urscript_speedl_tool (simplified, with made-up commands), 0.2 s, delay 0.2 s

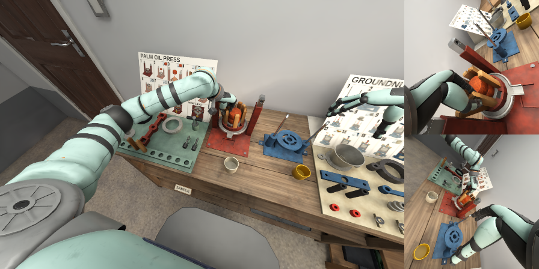R 361 275 216, 0 100 0, -67 0 74, 81, tips 13 -10 103, 18 89 104, 3 90 105. L 85 417 413, 1 99 11, -93 5 -37, 5, tips 13 -26 104, 14 -49 106, 5 -38 53. Base. Head 18 46. Camera 569, -4 82 58, 100 5 0

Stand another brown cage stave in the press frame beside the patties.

right: speedl(in_tool([0.000, 0.000, 0.000, 0.00, 0.00, 0.00]), a=5)
right: rq_move(0)
right: set_thumb([0.000, 0.000, 0.000])
right: set_index([0.000, 0.000, 0.000])
right: set_middle([0.000, 0.000, 0.000])
left: speedl(in_tool([0.000, 0.000, 0.000, 0.00, 0.00, 0.00]), a=5)
left: rq_move(215)
left: set_thumb([0.000, 0.006, 0.000])
left: set_index([-0.005, -0.022, -0.005])
left: set_middle([0.000, 0.010, 0.021])
set_base([0.000, 0.000, 0.00])
set_head([0.00, 0.00])
